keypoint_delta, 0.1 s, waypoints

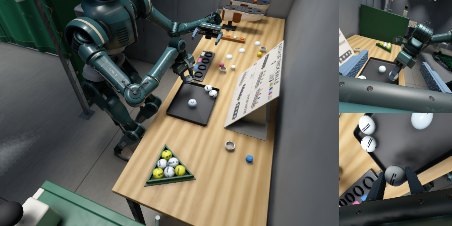R 97 702 866, 31 95 4, -72 26 -64, 41. L 177 545 978, -38 7 -92, -93 -3 37, 110. Base. Camera 794, 0 75 67, 100 0 0

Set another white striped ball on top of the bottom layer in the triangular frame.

R495483476497502500503500506 L500500500 B500499500
